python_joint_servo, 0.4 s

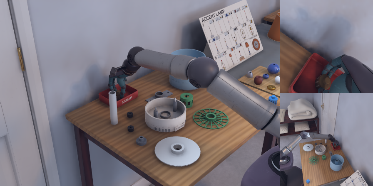R joints -20 62 -37 47 38 42 -9, 805 86 33, 0 0 -100, 100 0 0, 29, tips 15 24 124, 24 68 125, 6 69 125, -10 43 56, -22 42 51. Torso joints 487. Base. Camera -273 967 867, 63 -59 -52, -69 -72 -2
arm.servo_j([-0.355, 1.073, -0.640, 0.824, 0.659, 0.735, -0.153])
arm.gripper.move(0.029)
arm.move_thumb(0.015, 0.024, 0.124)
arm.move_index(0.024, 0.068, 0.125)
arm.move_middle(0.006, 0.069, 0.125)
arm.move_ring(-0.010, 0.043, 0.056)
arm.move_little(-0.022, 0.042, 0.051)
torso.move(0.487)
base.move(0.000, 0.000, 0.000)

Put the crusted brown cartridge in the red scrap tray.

arm.servo_j([-0.356, 1.074, -0.639, 0.827, 0.659, 0.731, -0.153])
arm.gripper.move(0.037)
arm.move_thumb(0.015, 0.021, 0.124)
arm.move_index(0.024, 0.071, 0.125)
arm.move_middle(0.006, 0.072, 0.125)
arm.move_ring(-0.010, 0.042, 0.056)
arm.move_little(-0.021, 0.041, 0.051)
